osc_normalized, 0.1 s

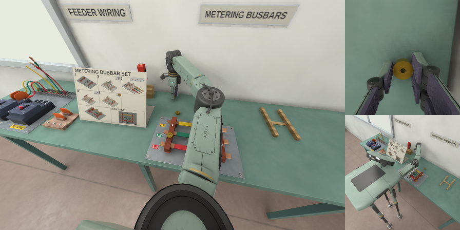R 886 147 35, 0 0 -100, 100 -3 0, 26. Base. Head 12 45. Camera 236 17 502, 69 15 -71, 21 -98 0

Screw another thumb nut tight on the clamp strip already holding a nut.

[-0.033, -0.005, 0.112, 0.002, -0.003, 0.262, 0.67, 0.000, 0.000, 0.000, 0.000, 0.000]
